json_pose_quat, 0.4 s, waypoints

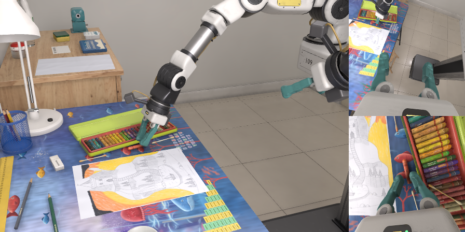R 668 -122 746, 47 8 -88, 18 -98 0, 13. L 407 198 990, 9 -78 -62, -100 -8 -4, 72. Camera 851 746 1250, -27 -86 -44, -95 30 0
{"right": {"position": [0.668, -0.122, 0.746], "rotation": [0.020, -0.965, -0.086, -0.245], "gripper": 0.013}, "left": {"position": [0.407, 0.198, 0.990], "rotation": [0.282, 0.654, -0.618, 0.333], "gripper": 0.072}}

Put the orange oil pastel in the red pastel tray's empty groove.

{"right": {"position": [0.668, -0.122, 0.735], "rotation": [0.021, -0.965, -0.090, -0.245]}}
